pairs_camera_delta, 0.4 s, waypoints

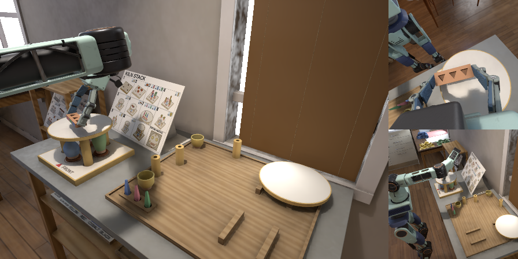R -408 -44 848, -43 90 3, -65 -34 68, 104. Base. Camera 539, 2 -90 -44

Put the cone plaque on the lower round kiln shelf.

position x=-51 y=+11 z=+4 rotation rx=+0.6 ry=-13.0 rz=-5.9 grip=-11 | base forward=+0 left=+0 turn_left=+0.0
